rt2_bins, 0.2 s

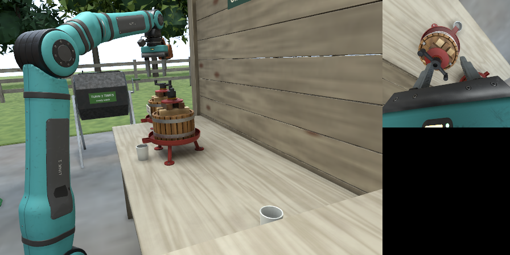R 634 292 395, 0 -1 -100, -56 83 -1, 64. Camera 2 -717 457, 61 75 -26, 77 -64 -5

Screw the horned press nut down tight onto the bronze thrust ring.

0 127 129 127 128 128 128 106
